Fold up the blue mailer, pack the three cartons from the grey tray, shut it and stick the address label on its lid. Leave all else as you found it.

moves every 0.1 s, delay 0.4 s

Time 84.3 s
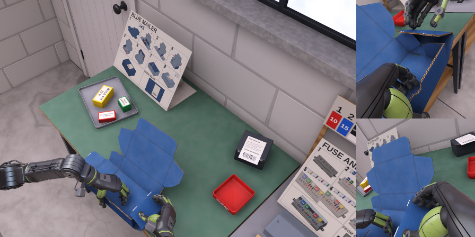C551 R479768370434550555565501576055t515512624i521582626m504582625r486589621l472586609e458772265 L444789384503597474403497478053t516490624i521422625m504422624r488428620l472424609e349771401

R514508497t501495500i500506500m500506500r499500500
R513509497l500502499
R513509497499500500500t500496500i500504500m500504500r500503500l500504499
R513509497t500497500
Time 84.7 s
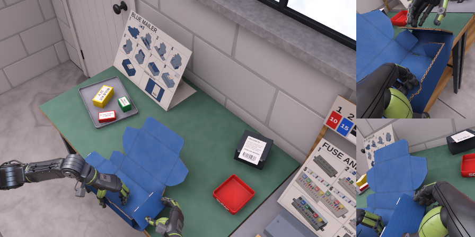C551 R485771369433551554564504577066t514506624i521587626m504588625r488592621l473588609e460770266 L444789384503597474403497478053t516490624i521422625m504422624r488429620l472424609e349771401

R513507500499500501500t500495500i500504500m500504500r500504500l499507497
R513504506l499505498
R512501512t500495500i500505500m500505500r500505500l499506497
R512500514499500501500
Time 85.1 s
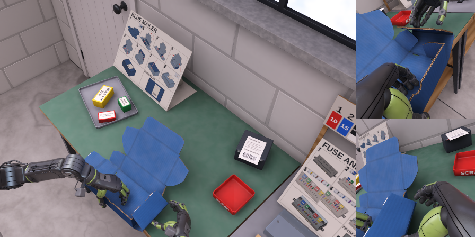C551 R491775367432551553564506577076t515502624i521593626m504593625r488593621l473591608e461769267 L444789384503597474403497478053t516490624i521422625m504422624r488429620l472424609e349771401

R513500514t500495500i500505500m500505500r500505500l499506497
R513500514
R512501514500501501500t500496499i500504499m500505500r500505500l499506497
R512500514r500503500
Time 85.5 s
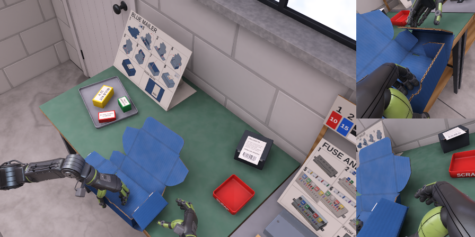C551 R496777370431551552564507577086t515496624i521598626m504597625r488598622l473596607e464768271 L444789384503597474403497478053t516490624i521422625m504422624r488429620l472424609e349771401

R507500513499500504500
R498499514499497510500t500499500
R489499515499495515500l500502499
R486499515499493516500
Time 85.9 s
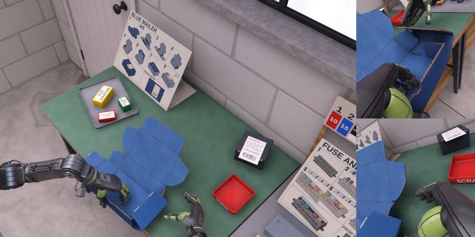C551 R502778376431549552564509576095t515491624i521601626m504603625r488603622l472600605e467765279 L444789384503597474403497478053t516490624i521422625m504422624r488429620l472424609e349771401

R486500514499492515500
R487499514500490514500
R487499513502489513500
R486499513503488512500
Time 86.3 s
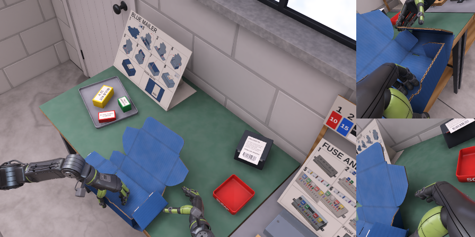C551 R500777382421538548557520579096t515490624i521600626m504604625r488604622l472601604e469762287 L444789384503597474403497478053t516490624i521422625m504422624r488429620l472424609e349771401

R488499510502490510500
hold
Ri500504499
hold
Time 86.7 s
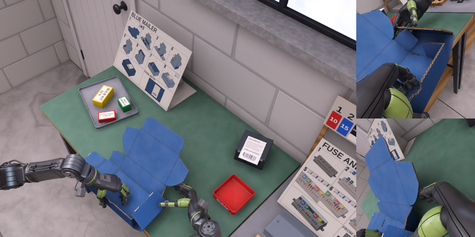C551 R494777387410522537542529586096t515490624i521600626m504604625r488604622l472603603e471755300 L444789384503597474403497478053t516490624i521422625m504422624r488429620l472424609e349771401

Ri500503499
R499499500
R499499499500499500500
R496498493501496496500
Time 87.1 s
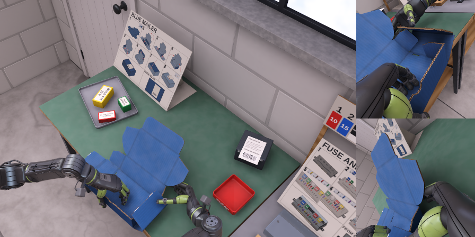C551 R491776389405513529531530590096t515490624i521602626m504604625r488604622l472603603e472749308 L444789384503597474403497478053t516490624i521422625m504422624r488429620l472424609e349771401

R492496486503492491500
R492498485504489489500
R495499488504489488500
R497500493505489487500i500502499
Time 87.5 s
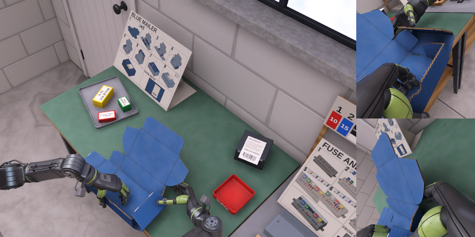C551 R491776389405513528531530590096t515490624i521602626m504604625r488604622l472603603e472749308 L444789384503596474403497478053t516490624i521422625m504422624r488429620l472424609e349771401

R498502495505489487500i500503499
R499502496505490487500
R499502496505490487500
R499502496507491486500
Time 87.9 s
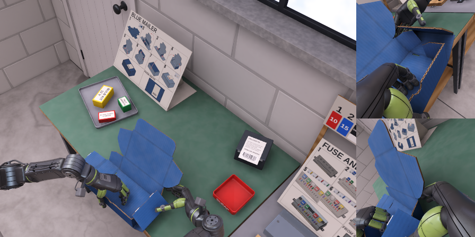C551 R488776383405528515521520596096t515490624i521602625m504604625r488604622l472603603e473750305 L444789384503596474403497478053t516490624i521422625m504422624r488429620l472424609e349771401

R499503497508493486500
R498504497509498488500
R496504497510502490500i500499500
R494502496506507499500
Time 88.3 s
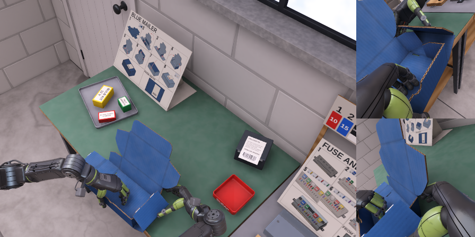C551 R488778381411545503509509599096t515490624i521605624m504604625r488604622l472603603e474746308 L444789384503597474403497478053t516490624i521422625m504422624r488429620l472424609e349771401

R492499497500510508500
R491498498497512513500
R490497499496512513500
R488498498496513513500i501503499
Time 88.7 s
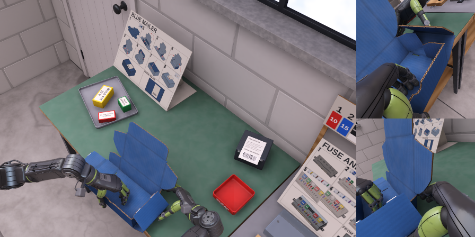C551 R488780380419558508507496600096t515490624i521605625m504604625r488604622l472603603e473752302 L444789384503596474403497478053t516490624i521422625m504422624r488429620l472424609e349771401

R485498498497513513500t501500500i501504499
R482499496498513511500
R481500494498512509500i501503499
R486500495499508506500
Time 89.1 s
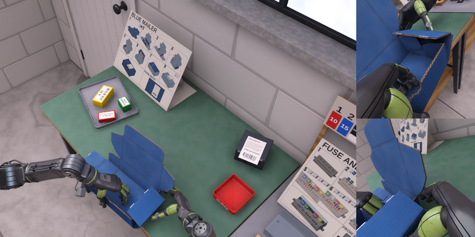C551 R484779380413545522526502597096t514490624i520601626m504604625r488604622l472603603e468761295 L444789384503597474403497478053t516490624i521422625m504423624r488429620l472424609e349771401

Ri501499500
Rt502500500i501498500m500499500
Ri501498500
Ri500498500
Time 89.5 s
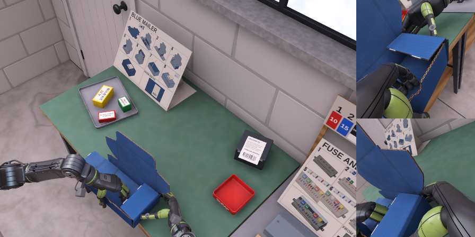C551 R478778378413533537542510590096t514490624i521606624m504604625r488604622l472603603e460770285 L444789384503597474403497478053t516490624i521422625m504423624r488429620l472424609e349771401

R498498501497500503500i500498500
R499496502493501506500i500498500
R498495502493504505500
R496496503494508504500i500500499
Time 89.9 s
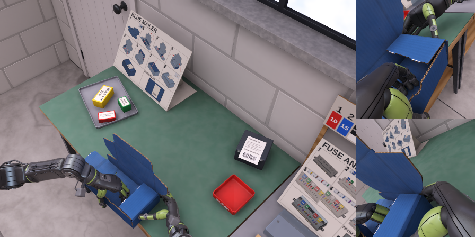C551 R478778378413532538544511589096t515489623i522605624m504604625r488604622l472603603e459772283 L444789384503596474403497478053t516490624i521422625m504423624r488429620l472424609e349771401

R494498503496511501500t501502500i500502499
R493500503499512499500i500503498
R492501503501512497500
R492502502501511495500t499502500i500504498
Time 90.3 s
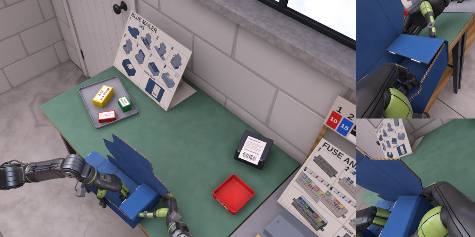C551 R477777379413530540547521586096t516489623i521602625m504604625r488604622l472603603e459771283 L444789384503596474403497478053t516491624i521422625m504423624r488429620l472424609e349771401

R493502501496509493500t497503500i500504498
R495503501490508491500t496504501
R496504500487507490500t495504501i500502498
R496504500487506489500t495504501
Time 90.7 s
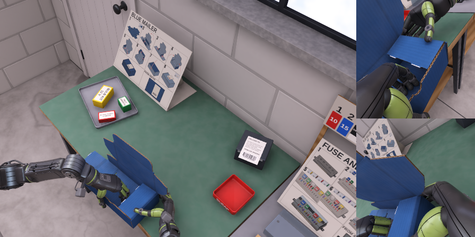C551 R476777380420531552559522578096t518490623i521603625m504604625r488604622l472603603e455775278 L444789384503597474403497478053t516490624i521422625m504423624r488429620l472424609e349771401

R497504500489506487500t495503500
R497505499492506485500i499501499
R498504499493506485500t495502500
R500503499492507485500i500501499
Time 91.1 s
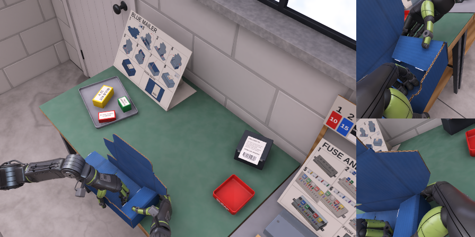C551 R475778380434549556572522566096t517492624i522606624m504604625r488605621l472603603e454775275 L444789384503597474403497478053t516491624i521422625m504423624r488429620l472424609e349771401

R502503499492508486500t494502500
R504502499492509486500t494502500
R505501499491510487500
R506501499491511488500i501501500
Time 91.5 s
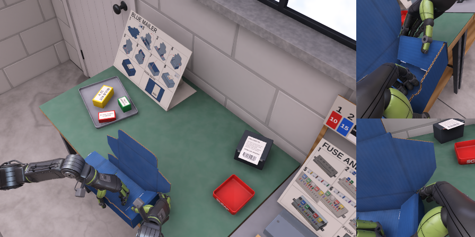C551 R475779380448565555580515558096t518493624i521607624m504604625r488604622l472603603e454775274 L444789384503597474403497478054t516491624i521422625m504422624r488429620l472424609e349771401

R506500499491512488500i501500500
R506500498492511488500t495506501i500498500m500497500r500497500l500498501
R504500498493509491500t495506502e500499509
R501500498495507494500t497507502i500495500m500495500r500496500l500497502
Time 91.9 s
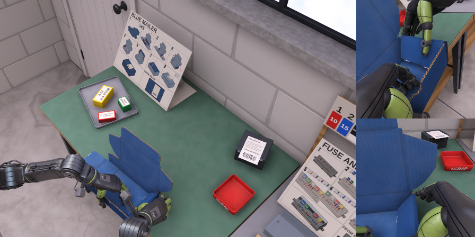C551 R477780379472581551590504543096t515491623i521603625m504604625r488604622l472603603e453776277 L444789384503597474403497478053t516490624i521422625m504422624r488428620l472424609e349771401

R500501498496505495500t500510502i500498501m500499500r500496500
R499502498496505495500t501517502i500494502m500498500r500495500l500496502
R498501499496505495500t501530501i500488503m500495501
R498500499496505495500t500536499i499483502m500493501
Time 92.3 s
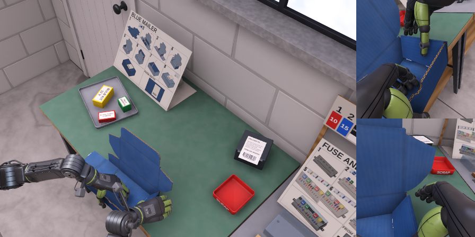C551 R479779378491589545595495530095t514491624i521601625m504601625r488602622l472601604e452776283 L444789384503597474403497478053t516490624i521422625m504422624r488428620l472424609e349771401

R499500499496505495500t500540494i499481500m500490500r500498500
R500501498496505495500t499534492i500485498m500490499r500496500l500498501
R501502498496505496500t494485498i501506497m500496499r500493500l500495502
R502502498497505497500t492484500i501503498m500490500r500485500l500490503
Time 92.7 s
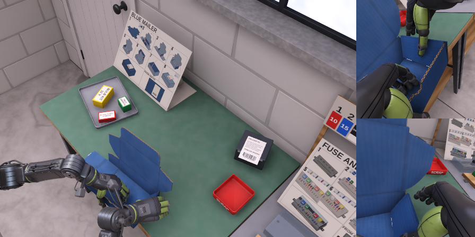C551 R477780378499591541597491523073t518507626i521592628m504597626r488597621l473596607e450776285 L444789384503597474403497478053t516490624i521422625m504422624r488428620l472424609e349771401

R502503498497506498500t490473499i501510498m500499500r500495500l500495502
R499505499497505499500t491484498i500501499m500497500r500496500l499498500
R498505500498505501500i500502500m500501500l500500499
R498505500498505502500t497494500i500496501m500497500r500496500l500497500
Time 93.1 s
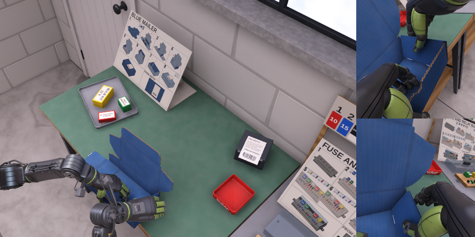C551 R476780377507593537598486517048t521521624i521581626m504588625r488591621l473593608e449777288 L444789384503596474402497478053t516490624i521422625m504421624r488427620l472424609e349771401

R498506500499505503500t501511502i500494501r500493500l500494499
R498507501499505503500t503528500i500488499m500494499
R499507501499506504500t504541496i499483498m500492499
R499507501500505504500t503540492i499483497m500492498
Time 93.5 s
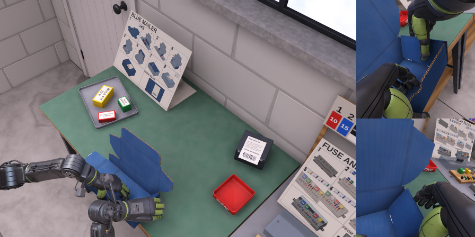C551 R476782377510594533599487509069t513500623i521585625m504584625r488585622l473586610e447777291 L444789384503597474403497478053t516490624i521422625m504421624r488428620l472424609e349771401

R501507501500505504500t501521496i500492499m500497500
R501508501499505504500t499521494i500482496m500489499r500489500l500489500
R502508500499503503500t499529489i500476493m500487498
R502507499t499531488i500475492
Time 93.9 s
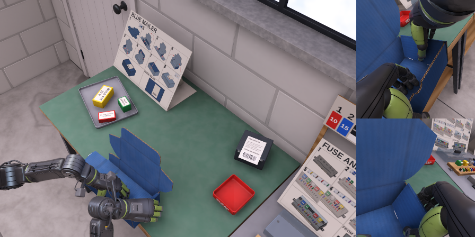C551 R474784377507595531600492501038t517521624i521572625m504577624r488579622l473581609e444778294 L444789384503596474402497478053t516490624i521422625m504421624r488427620l472424609e349771401

R502506498t500534486i500473491m500490497r500494500l500494500
R502506497499500500500t499533486i500472491m500494499r500494500l500494500
R502506497t499533486i499471491m500495499r500494500l500494500
R501506496t498535485i499470490m500495499
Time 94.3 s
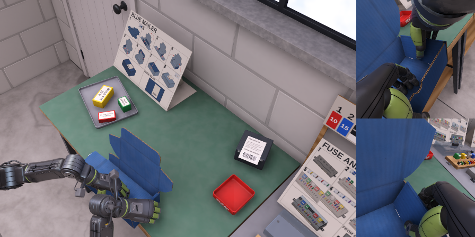C551 R474786377505595531600497495025t518527623i520570624m504564623r488569622l473571609e442778297 L444789384503597474403497478054t516490624i521422625m504420624r488427620l472424609e349771401

R501506496
R502506496
R502504496t495534485
R502503497
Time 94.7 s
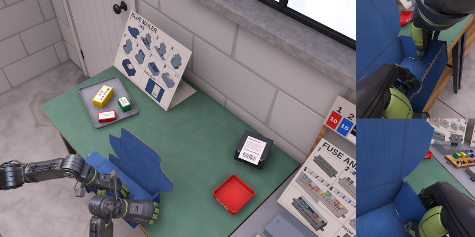C551 R474786377505595532600496495020t520528623i519568625m504559622r488562622l473565609e442778296 L444789384503597474402497478054t516490624i521422625m504420624r488427620l472424609e349771401

R502502498t493534484
R502501497
R502500497
R502499497t492534484e505499497
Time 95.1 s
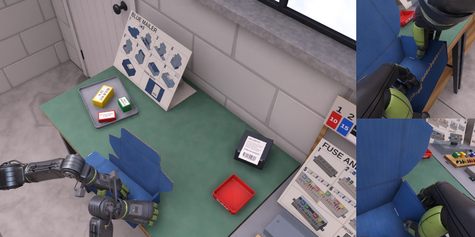C551 R474786376505595532600497495019t522529623i522568625m504557622r488561622l473564609e442778295 L444789384503597474402497478054t516490624i521422625m504421624r488427620l472424609e349771401

hold
Rt491534484
hold
Rt490534484
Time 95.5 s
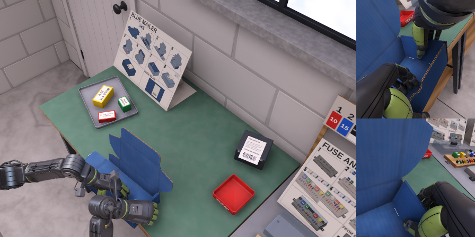C551 R474786376505595531600497494019t522529623i522568625m504557622r488561622l473564609e442778296 L444789384503596474402497478053t516490624i521422625m504421624r488427620l472424609e349771401

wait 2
R500499498t494519493i499484495m501498499
R499498500t499502500i500498500m500499500
R500497501t500498500i500502500m500502500r500502500l500502500
R502497501t500499500i501500500m500501500r500501500l500501500
R504496502t499499500i500502500m500503500r500504500l500503500
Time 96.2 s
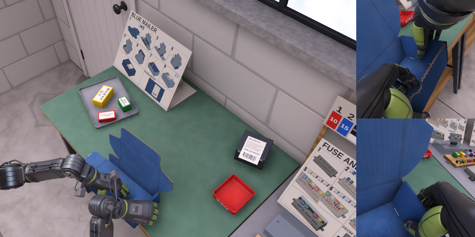C551 R474785376505595531600497494019t521529623i522568625m504557622r488561622l473564609e443778296 L444789384503596474402497478053t516490624i521422625m504421624r488427620l472424609e349771401

R504496502i500501500m500502500r500502500
R503496502t496494500i500508500m500512502r500511500l500512500
R502497502t494494500m500512502r500511500
R502498501500499499500t492491500i500506500m500514503r500512500l500512500
